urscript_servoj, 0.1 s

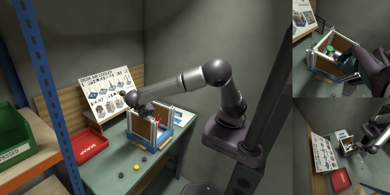R joints -78 49 -48 84 -6 78 132, 461 250 225, 20 -11 -97, -1 -99 11, 5, tips 15 36 124, 24 56 126, 6 56 126, -11 43 56, -22 42 51. Torso joints 772. Base. Camera -23 831 735, 56 -70 -46, -78 -63 1
servoj([-1.3612, 0.8562, -0.8337, 1.4685, -0.1078, 1.3651, 2.3037])
rq_move(241)
set_thumb([0.015, 0.036, 0.124])
set_index([0.024, 0.056, 0.126])
set_middle([0.006, 0.056, 0.126])
set_ring([-0.011, 0.043, 0.056])
set_little([-0.022, 0.042, 0.051])
set_torso([0.772])
set_base([0.000, 0.000, 0.0000])

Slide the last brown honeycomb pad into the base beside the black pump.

servoj([-1.3568, 0.8678, -0.8278, 1.4703, -0.1023, 1.3522, 2.3081])
rq_move(255)
set_thumb([0.015, 0.050, 0.119])
set_index([0.022, 0.048, 0.123])
set_middle([0.006, 0.049, 0.122])
set_little([-0.022, 0.042, 0.050])
